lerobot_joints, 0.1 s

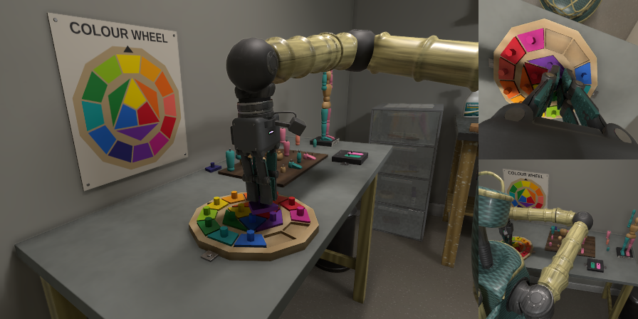R joints 102 1 88 110 -77 -86 -93, 456 260 89, -2 -5 -100, -37 93 -4, 8. Torso joints 510. Base. Camera 62 570 297, 80 -53 -27, -56 -83 -4
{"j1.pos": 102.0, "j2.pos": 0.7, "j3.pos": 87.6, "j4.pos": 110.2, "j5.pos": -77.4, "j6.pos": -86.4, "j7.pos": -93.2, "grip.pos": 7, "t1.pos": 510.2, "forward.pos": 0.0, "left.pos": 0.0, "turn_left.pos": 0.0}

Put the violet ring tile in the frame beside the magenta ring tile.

{"j1.pos": 101.1, "j2.pos": 1.9, "j3.pos": 88.6, "j4.pos": 114.2, "j5.pos": -77.0, "j6.pos": -88.3, "j7.pos": -106.2, "grip.pos": 0, "t1.pos": 510.4, "forward.pos": 0.0, "left.pos": 0.0, "turn_left.pos": 0.0}
